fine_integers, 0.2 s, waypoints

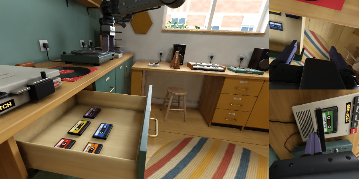R 527 -566 373, 0 0 -100, -100 0 0, 0. L 210 160 358, 0 0 -100, 0 -100 0, 94. Base. Camera -64 945 418, 13 -92 -37, -99 -15 4
52714,-56556,37325,-22190,22222,-70,0,21043,16018,35843,31415,0,-2,9400,0,0,0

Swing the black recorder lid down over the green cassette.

49576,-56547,36811,-22185,22221,2,20,21009,16042,35857,31416,-1,0,9400,-13,9,0
